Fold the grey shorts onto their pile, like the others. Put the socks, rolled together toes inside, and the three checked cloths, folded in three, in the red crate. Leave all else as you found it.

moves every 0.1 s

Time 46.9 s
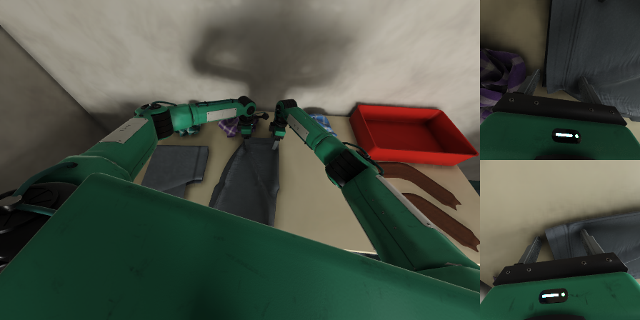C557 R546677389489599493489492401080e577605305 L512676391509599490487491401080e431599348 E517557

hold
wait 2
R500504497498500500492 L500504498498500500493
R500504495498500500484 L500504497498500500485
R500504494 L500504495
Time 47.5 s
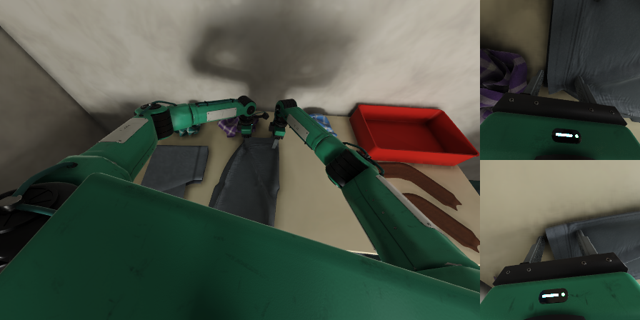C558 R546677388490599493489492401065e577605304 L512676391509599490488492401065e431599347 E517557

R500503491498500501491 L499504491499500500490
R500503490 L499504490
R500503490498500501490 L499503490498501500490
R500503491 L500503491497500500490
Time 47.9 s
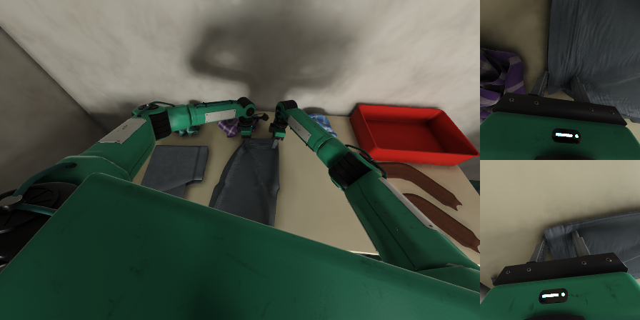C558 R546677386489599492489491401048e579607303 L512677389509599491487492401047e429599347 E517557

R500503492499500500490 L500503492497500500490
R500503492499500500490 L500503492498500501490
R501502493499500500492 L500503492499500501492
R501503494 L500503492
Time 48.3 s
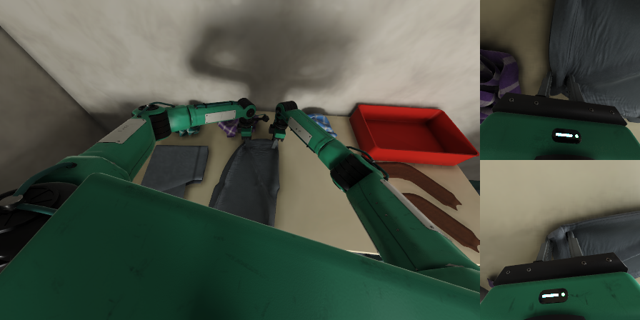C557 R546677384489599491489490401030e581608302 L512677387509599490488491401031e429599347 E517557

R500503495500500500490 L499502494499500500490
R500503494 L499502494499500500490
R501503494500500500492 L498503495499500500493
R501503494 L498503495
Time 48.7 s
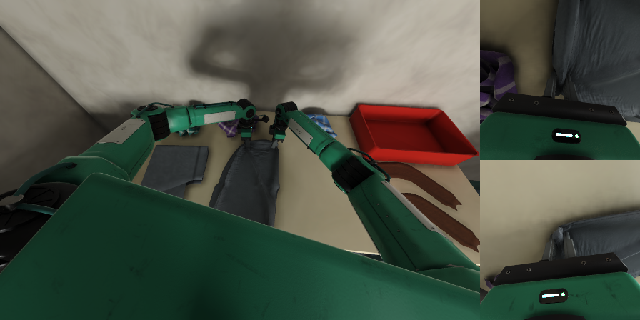C557 R545677383489599491490490401015e582609301 L512677386509599489487490401016e428599347 E517557

R502504495500500500493 L498503495500500501492
R502503495 L498503495
R502504494500500500494 L498504495500500500495
R502504494500500500494 L497503495500500500495
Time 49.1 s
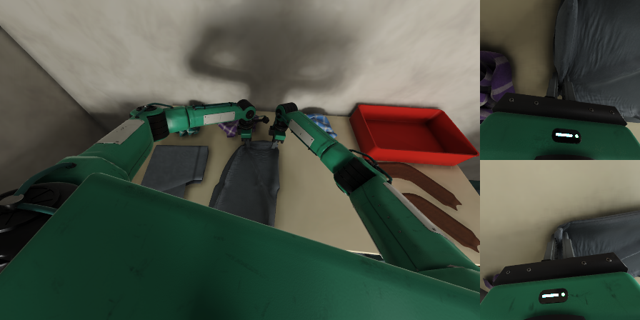C557 R545677382489599492490490401010e584609300 L512677384510599489487491401009e427600347 E517557

R502504494500501500495 L497503495
R502504495500501499495 L498504496
R502504496499500499495
hold
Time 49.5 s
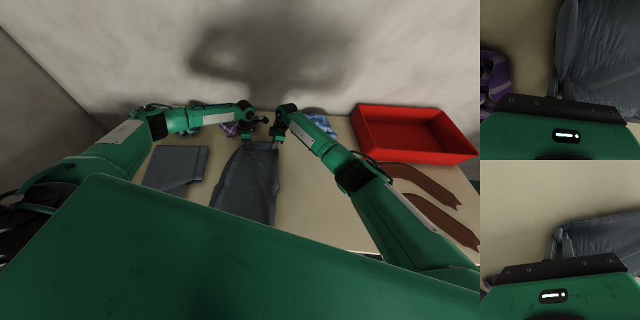C557 R545677381489599491489490401010e585610299 L512677384510599490487491401009e427600347 E517557

hold
R502500497500500500500 L498500497
R502496496 L498495496
R502487496 L498487496
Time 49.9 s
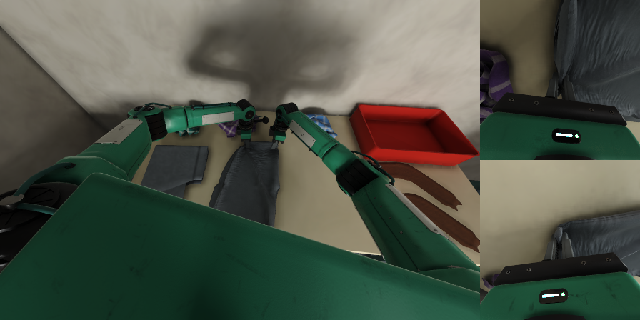C558 R545676380489599491490490401008e586610299 L511675383509599489487491401009e426599346 E517557

R502478495 L498478496
R501471494e508496499 L499472494
R500469492501500500500 L499469493
R501468491502501500500 L499468492501500500500e492484504
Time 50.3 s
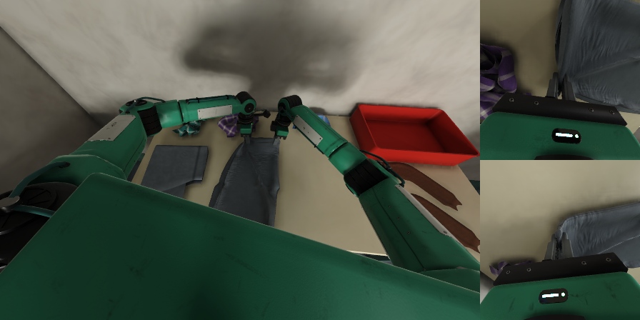C558 R545666378489599492489491401008e590609297 L511665381509599490487491401008e422595347 E517557

R500468491502501500500 L499469491503500500500
R500468490503500500500 L499469490503500500500
R500468489503500500500 L499470489503500500500
R500469487503500500500 L499469489503499500500
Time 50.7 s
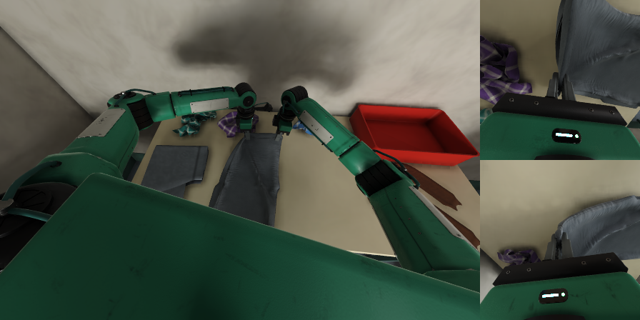C558 R544652374489599497489495401008e597607296 L510652377510599494487495401008e418589349 E517557

R500470486503500499500 L499471487503499500500
R500473486 L499474487503500500500
R499476487502501500500 L499478488
R500483491 L499484491501500500500
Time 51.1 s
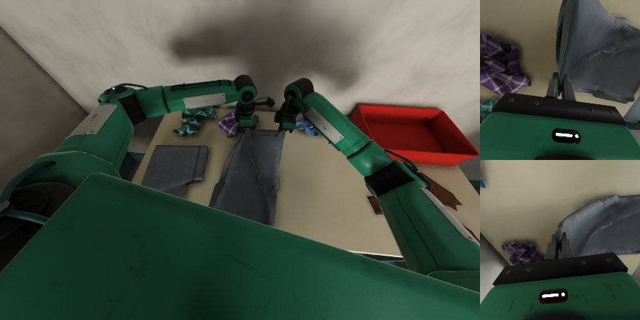C558 R544640368490600501488500401008e602605294 L510640372510599498488499401008e414585349 E517557

R500490494501500500500 L499490495
R501495497 L499495497501500500500
hold
hold
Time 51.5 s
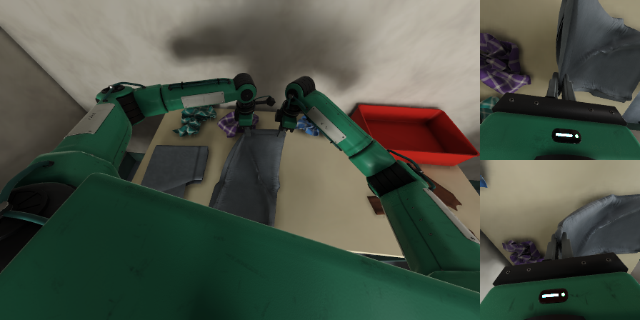C558 R544639367490600501488500401008e603605294 L509639371510599499488500401008e413584349 E517557

hold
R501498498 L500499500
R500495497 L500496498
R499491494 L499491494
R498484489 L497484489
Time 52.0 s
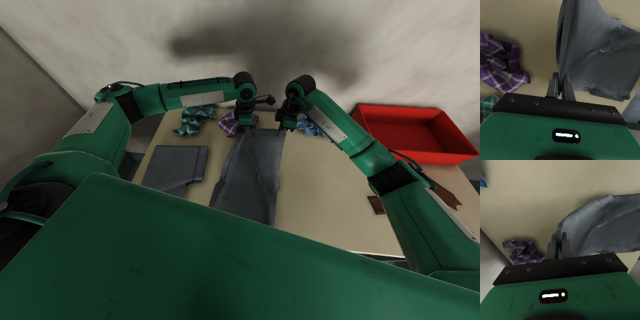C558 R543636366490600501488500401008e604604294 L509636369510599499488500401008e413584349 E517557

R497477484e508491501 L496477484e495489501
R496472480e514479503 L494472480e494486501
R494469477e517472504 L493469477
R494468475e515473504 L493468475
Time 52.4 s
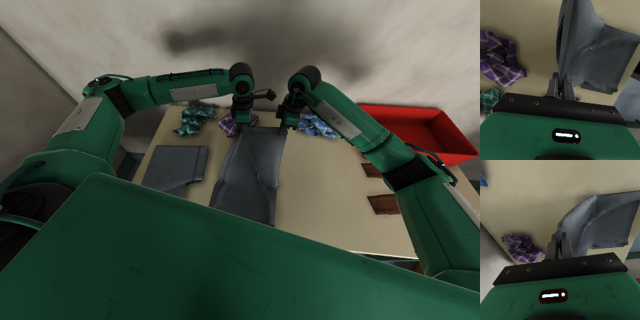C558 R541624358491600502488501401008e609597294 L506625361511599499488501401008e409578349 E517557

R493469474e515472503 L493469475
R493469473e516466503 L492469474
R493470473e513470502 L492470474
R494474474e509477501 L493474475
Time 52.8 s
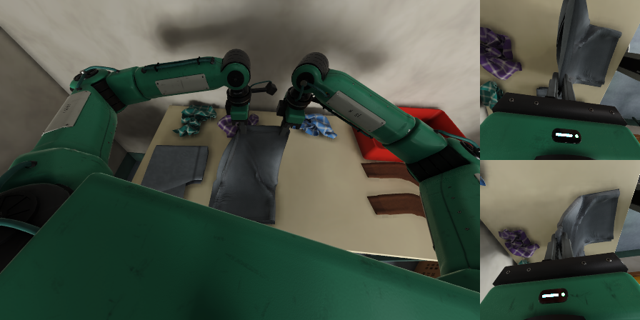C558 R537612347491600502488501401008e615584295 L503612350511599499488501401008e406573349 E517557

R494478477e509475501 L493478478
R496484484e506481501 L495484484
R498490490 L497490489
R499495494
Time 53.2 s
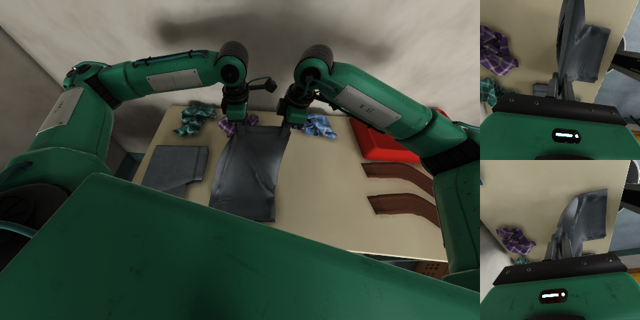C558 R535606341491600501488500401008e618577296 L501607344511599499488500401008e405570349 E517557

L500498498
hold
hold
hold
R501497499 L500497499
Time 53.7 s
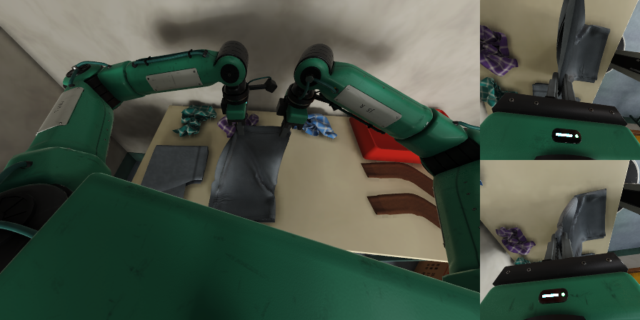C558 R535606341491600501488500401008e618577296 L501607344510599499488500401008e405570349 E517557

R501493499e500494500 L500493499e502494501
R500488499e500488500 L500487499e502488501
R500482499e500484500 L500482499e502483501
R501477499e500481500 L500478499e502482501
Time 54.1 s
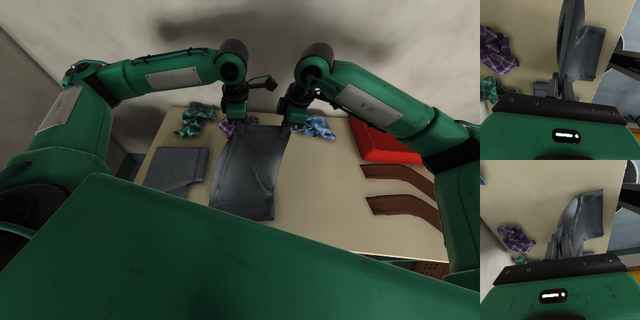C558 R535605341491600501488500401008e618576296 L501605344510599499488500401008e405569349 E517557

R501475499e500480500 L500476499e502480501
R500478499e500480500 L500478499e502481501
R500482499e500482500 L500482499e502483500
R501480499e500481500 L500480499e502482501
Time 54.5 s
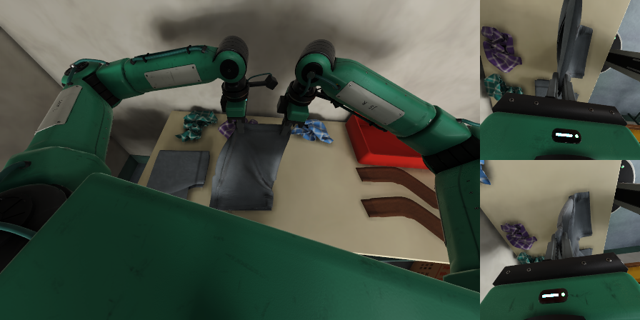C558 R535604341491600501488500401008e618575296 L501604344510599499488500401008e405568349 E517557

R501481499e500483500 L500481499e502482501
R501483499e500485500 L500484499e502485500
R500483499e500485500 L500484499e502485500
R500483499e500484500 L500483499e502484500
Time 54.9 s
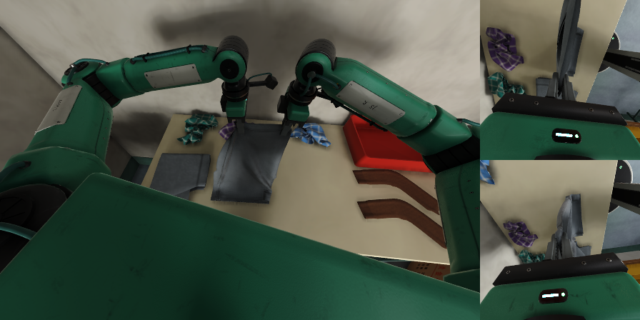C558 R535604341491600501488500401008e618575296 L501604344510599499488500401008e405568349 E517557

R500483499e500484499 L500483498e502483500
R501480499e500481499 L500480498e502481500
R501476499e500478500 L500477499e502478501
R501479499e500481500 L500480499e502481501
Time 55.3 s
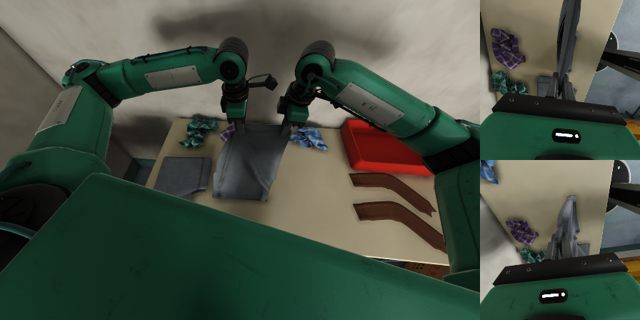C558 R535604341491600501488500401008e618576296 L501604344510599499488500401008e405569349 E517557

R500482499e500484500 L500482499e502484501
R500484499e500485500 L500484499e502485500
R501482499e500484499 L500483499e502484500
R501479499e500480499 L500479499e502480501
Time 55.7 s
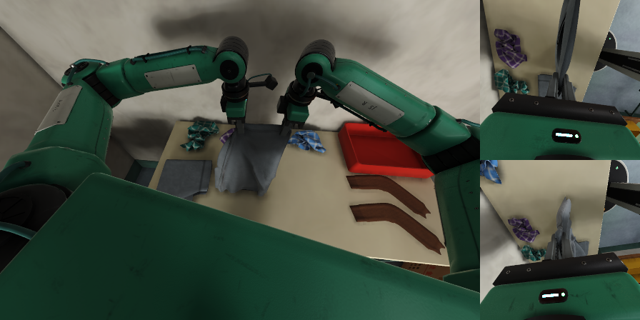C558 R535604340491600501488500401008e618575296 L501605344510599499488500401008e405568349 E517557

R501478499e500479500 L500478498e502479501
R501481499e500482500 L500481498e502482501
R500482499e500484500 L500483499e502484501
R500483499e500484500 L500483499e502485501
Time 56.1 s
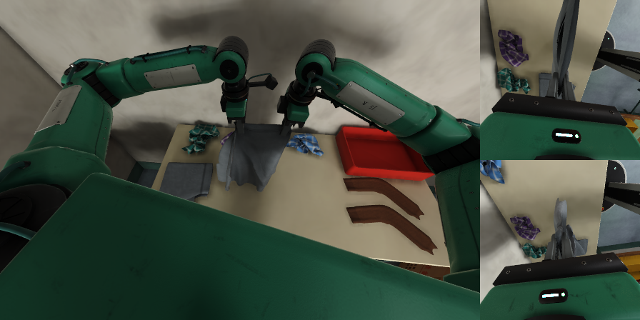C558 R535604341491600501488500401008e618575296 L501604344510599499488500401008e405568349 E517557

R501485499e500486499 L500485499e502486500
R501488499e501487498 L500488499e501486500
R501493499e500492499
L500498498
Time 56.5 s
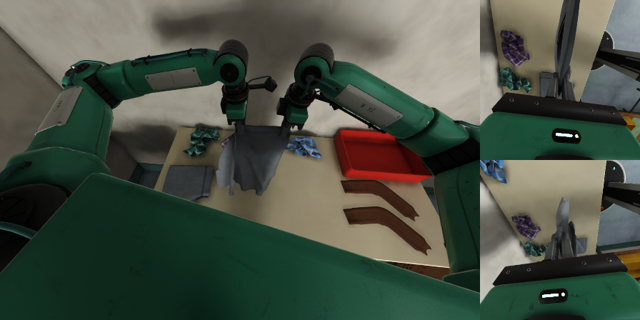C558 R535606341491600501488500401008e618577296 L501606344510599499488500401008e404569349 E517557

hold
hold
hold
hold
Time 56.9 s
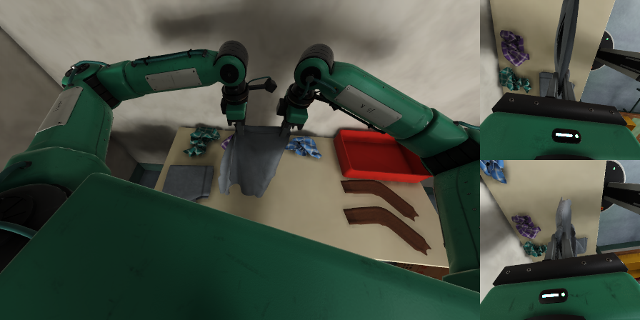C558 R535606341491600501488500401008e618577295 L501606344511599499488500401008e404569349 E517557

hold
hold
hold
hold
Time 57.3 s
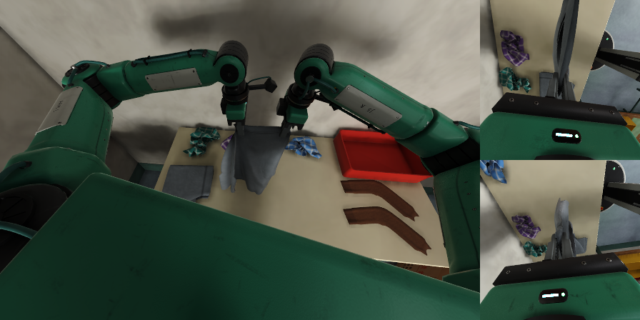C558 R535606341491600501488500401008e618577296 L501606344511599499488500401008e404569349 E517557

hold
hold
hold
hold
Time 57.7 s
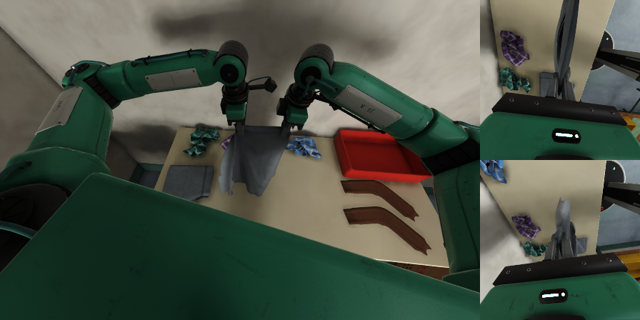C558 R535606341491600501488500401008e618577296 L501606344511599499488500401008e404569349 E517557

hold
hold
hold
hold
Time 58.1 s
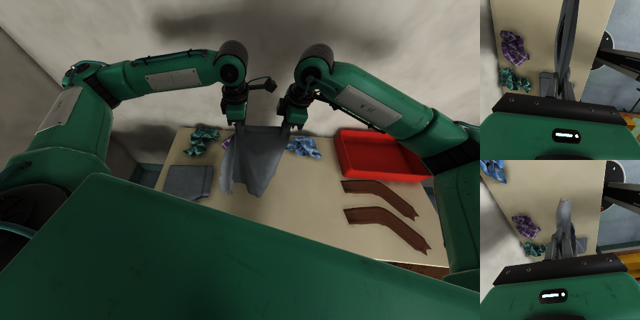C558 R535606341491600501488500401008e618577296 L501606344511599499488500401008e404569349 E517557

hold
hold
hold
hold
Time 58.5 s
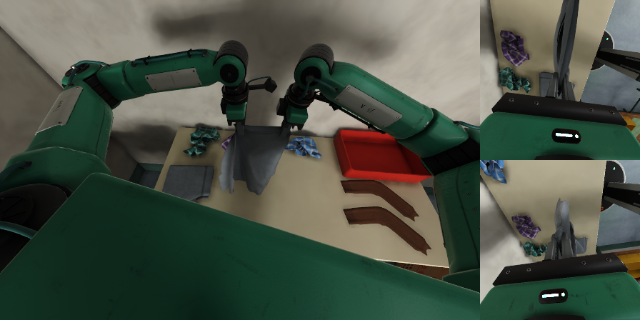C558 R535606341491600501488500401008e618577296 L501606344511599499488500401008e404569349 E517557

hold
hold
hold
hold
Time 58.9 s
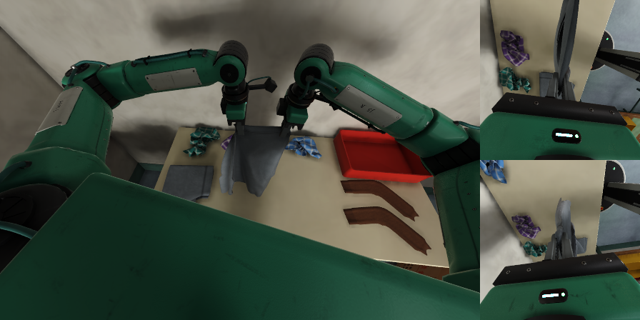C558 R535606341491600501488500401008e618577296 L501606344511599499488500401008e404569349 E517557

hold
hold
hold
hold
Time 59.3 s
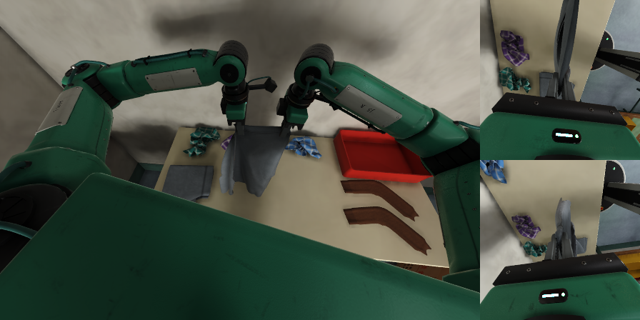C558 R535606341491600501488500401008e618577296 L501606344511599499488500401008e404569349 E517557

hold
hold
hold
hold
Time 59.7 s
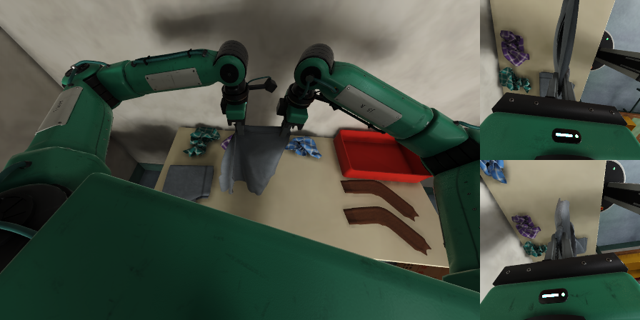C558 R535606341491600501488500401008e618577296 L501606344511599499488500401008e404569349 E517557

hold
hold
hold
hold
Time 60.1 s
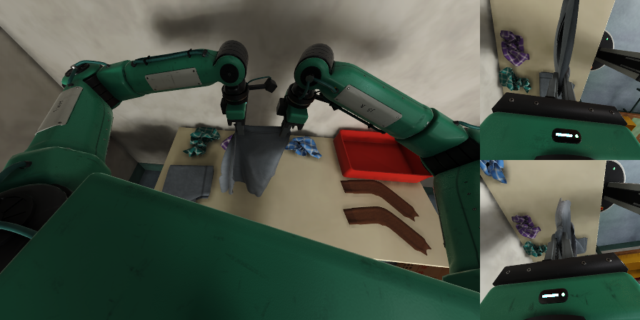C558 R535606341491600501488500401008e618577296 L501606344511599499488500401008e404569349 E517557

hold
hold
hold
hold
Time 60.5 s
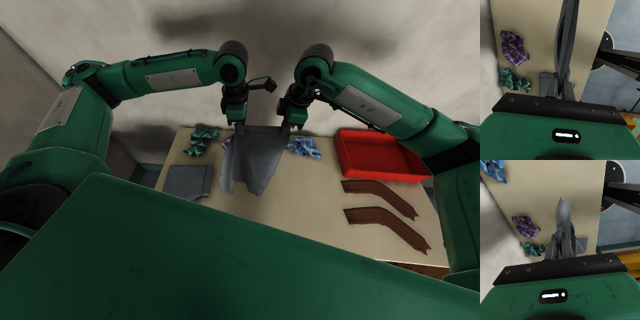C558 R535606341491600501488500401008e618577296 L501606344511599499488500401008e404569349 E517557

hold
hold
hold
hold
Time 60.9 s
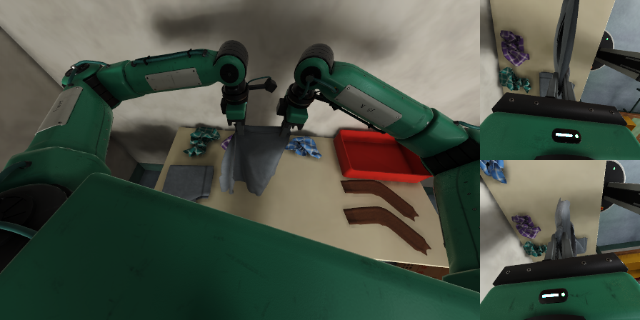C558 R535606341491600501488500401008e618577296 L501606344511599499488500401008e404569349 E517557

hold
hold
hold
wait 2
B500500501
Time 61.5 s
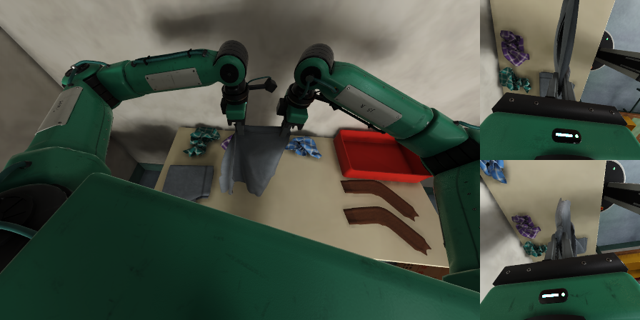C558 R535606341491600501488500401008e618577296 L501606344511599499488500401008e404569349 E517557

B501501508
B501503518
B502505530
B503506540
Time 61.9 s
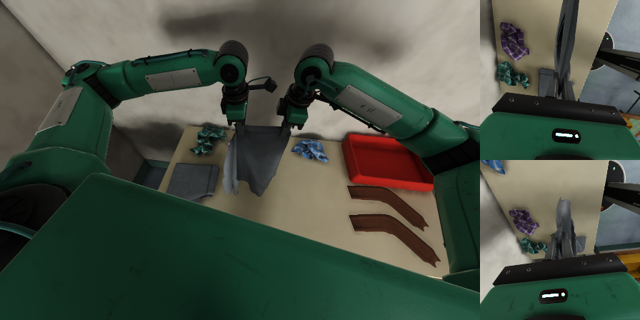C557 R535606341490600501488500401008e618577294 L501606344510599499488500401008e406569350 E517557

R497499499500500500500 B504507550
B504509558
B504510566
B505511572
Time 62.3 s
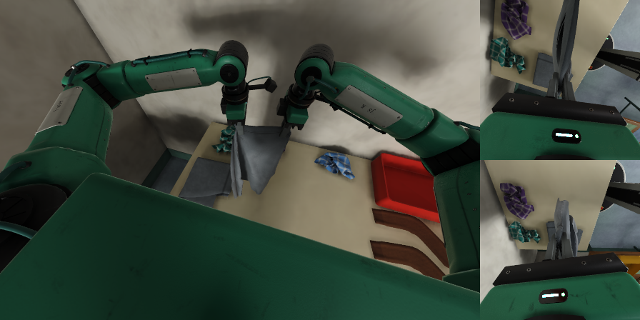C558 R535606340490600501488500401008e620577291 L501606344510599499488500401008e408569351 E517557

B505512576
L499499499 B505512578
B505512579
B505512578
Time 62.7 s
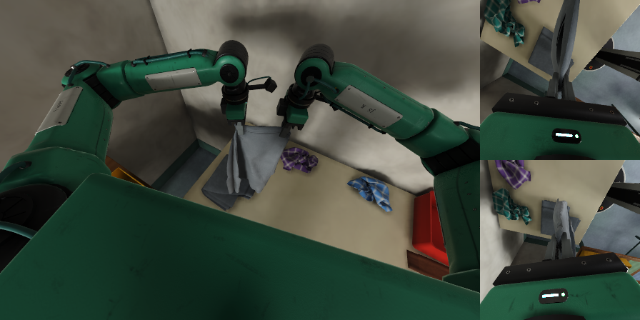C558 R535606340490600501488500401008e621577291 L501606344511599499488500401008e409569350 E517557

B505512575
B505511571
B505510565
B504509558
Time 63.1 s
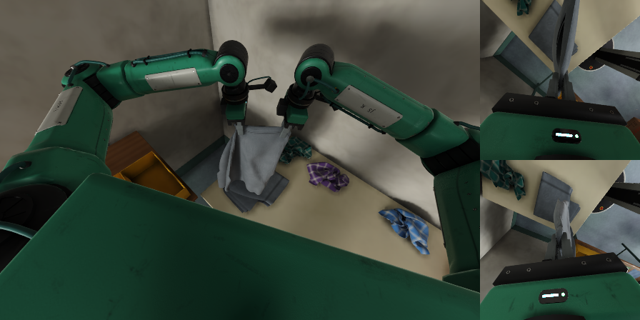C558 R535606340490600501488500401008e620577292 L501606344511599499488500401008e408569350 E517557

B503507549
B502505539
B502504528
L503499498500500501500 B501503516
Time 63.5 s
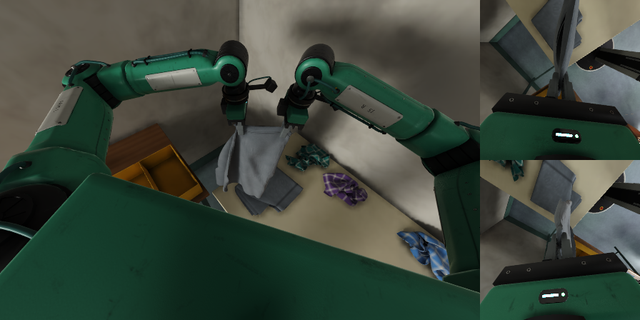C558 R536606340491600501488500401007e619577294 L501606344511599499488500401008e406569349 E517557

R502499499 L502499499
hold
hold
hold
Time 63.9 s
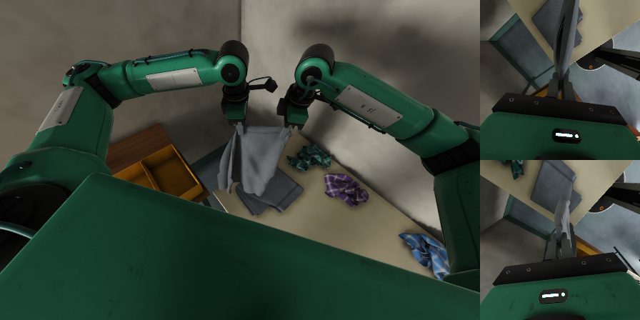C558 R535606341490600501488500401007e618577296 L501606344510599499488500401008e404569349 E517557

hold
hold
hold
hold
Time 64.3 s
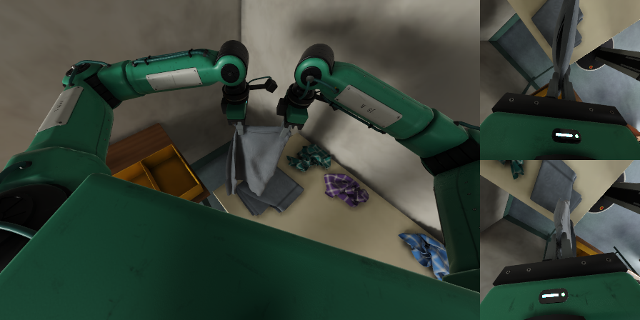C558 R535606341490600501488500401007e618577295 L501606344510599499488500401008e405569349 E517557

R504499498500499500500 L504499496500499500500
R508499497500497500500 L507499494500497500500
R514500496500494500500 L513499491500494500500
R520500496500492500500 L518500487500492500500
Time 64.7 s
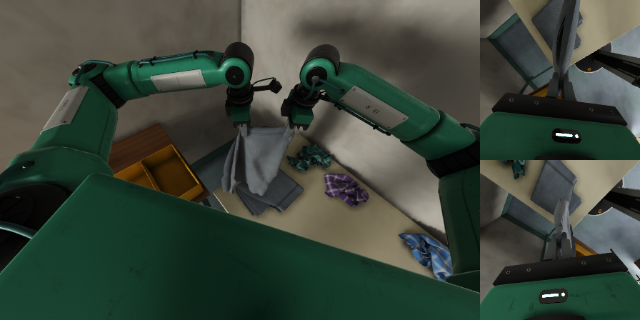C558 R539606340490600501494500400007e620577294 L505607342511599499494500400008e408570350 E517557

R525501496500490500500 L523500484500490501500
R527501496500489500500 L526501483500489501500
R527501497500488500500 L528501483500488500500
R527502497500488500500 L527501484500488500500
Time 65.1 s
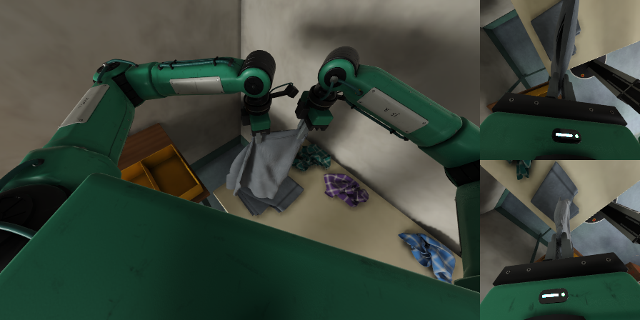C558 R550607339490599499511500401007e627577288 L516608335510599501510500401008e419571353 E517557

R525502498500488500500 L527501484500488500500
R524502499500488499500 L527502484500487500500
R524502499500488499500 L526502485500487500500
R523502499500488500500 L526503486500488500500
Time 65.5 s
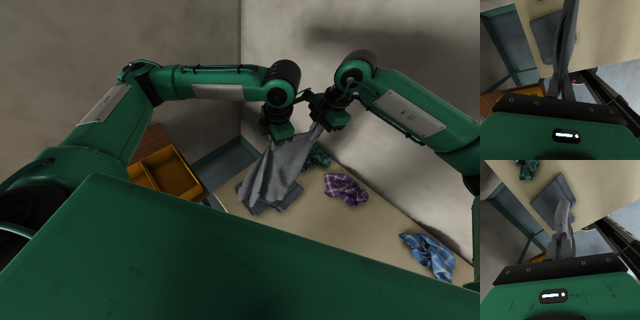C558 R561609339490599497529500404007e633577281 L527609329510599503528500404008e434572355 E517557

R522502500500488500500 L527503486500487501500
R521503501500488500500 L527503486500487501500
R521504501500487499500 L527503487500487500500e531500499
R520504502500487499500 L526504487500487500500
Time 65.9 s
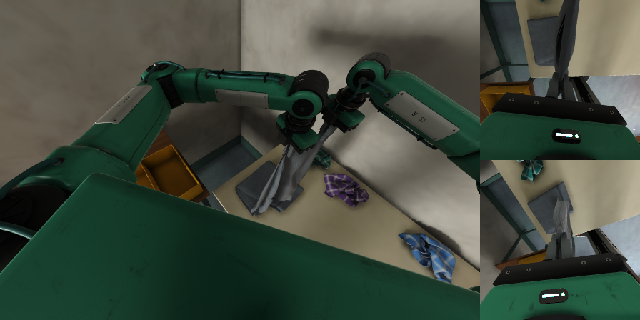C558 R569610339491599495544500410007e636577277 L538611324509600504544500410008e448572355 E517557

R519504502500487500500 L526504488500487500500
R518504502500487500500 L526504488500487500500
R516504502501488500500 L524505489500488500500
R514503502501490499500 L520504491500490499500
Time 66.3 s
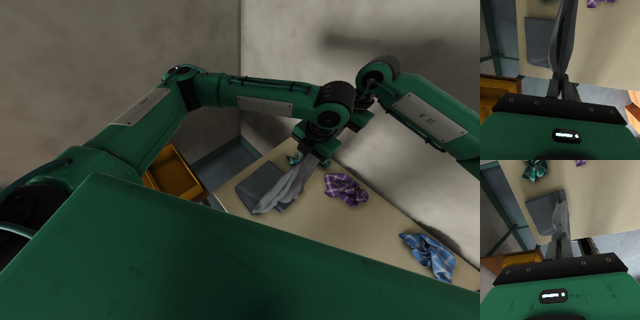C558 R578613340492599494562500421007e639577273 L551613320507600506561501421008e461573353 E517557

R509502502500493499500 L514503494500492499500
R504500502500496500500 L507501496500495500500
R500499501 L501500497
hold
